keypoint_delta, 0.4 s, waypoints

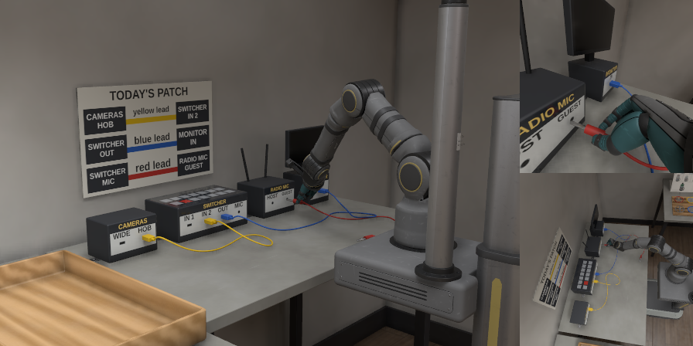R 130 473 1905, -48 79 38, 63 0 78, 3, tips 14 28 104, 14 49 105, 5 38 52. Base. Camera 522, 0 20 98, 100 0 0

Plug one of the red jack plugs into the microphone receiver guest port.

R494499506503500503498500496t501512495i501489496m500500501
